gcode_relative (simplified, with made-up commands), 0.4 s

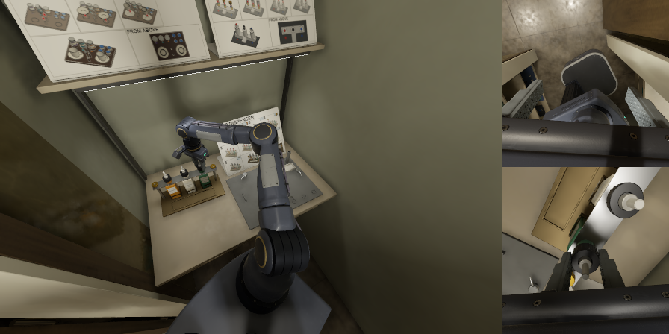R 592 -274 165, 0 1 -100, 96 27 0, 34. L 169 385 390, 0 0 -100, 82 -57 0, 110. Base. Head -45 48. Camera 27 -56 778, 47 -47 -75, -71 -70 0

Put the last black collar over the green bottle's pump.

T1 G91 G1 X-0.3 Y-0.2 Z-0.4 A-0.5 B0.0 C-51.3 S0.0
